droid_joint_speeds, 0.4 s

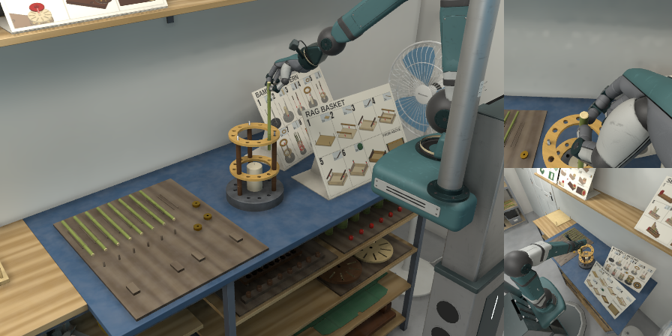R joints -18 -1 132 -1 52, 519 189 1233, 20 56 -80, 94 -35 -1, 0, tips 18 36 106, 19 55 108, 7 45 63. Torso joints 778. Base. Camera -541 1129 1764, 68 -56 -48, -64 -77 -2

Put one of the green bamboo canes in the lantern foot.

[0.00, 0.21, 0.12, -0.35, 0.01, 1.00, 0.000, 0.000, 0.000, 0.000, 0.000, 0.000, 0.000, 0.000, 0.000, 0.000, 0.000, 0.000, 0.000]
